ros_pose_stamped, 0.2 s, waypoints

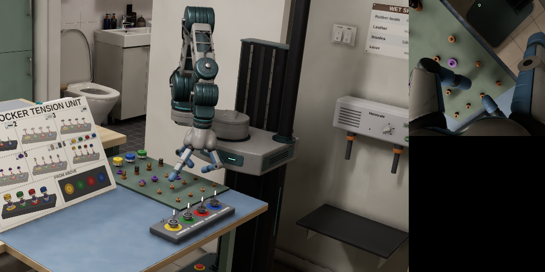R 357 81 44, 3 0 -100, 4 100 0, 34, tips 0 -26 127, 124 0 138, 0 26 128, -124 0 138. Base. Camera 1753 1059 722, -78 -54 -31, -59 80 9
pose: {position: {x: 0.3567, y: 0.0806, z: 0.0436}, orientation: {x: 0.021, y: 1.000, z: -0.001, w: 0.014}}
gripper: {position: 0.0335}
thumb: {thumb_x: 0.0000, thumb_y: -0.0262, thumb_z: 0.1272}
index: {index_x: 0.1237, index_y: 0.0000, index_z: 0.1384}
middle: {middle_x: 0.0000, middle_y: 0.0264, middle_z: 0.1275}
ring: {ring_x: -0.1239, ring_y: 0.0000, ring_z: 0.1383}
base: {forward: 0.0000, left: 0.0000, turn_left: 0.000}

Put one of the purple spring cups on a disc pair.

pose: {position: {x: 0.3606, y: 0.0539, z: 0.0435}, orientation: {x: 0.021, y: 1.000, z: -0.002, w: 0.014}}
gripper: {position: 0.0338}
thumb: {thumb_x: 0.0000, thumb_y: -0.0257, thumb_z: 0.1273}
index: {index_x: 0.1236, index_y: 0.0000, index_z: 0.1382}
middle: {middle_x: 0.0000, middle_y: 0.0266, middle_z: 0.1277}
ring: {ring_x: -0.1232, ring_y: 0.0000, ring_z: 0.1387}
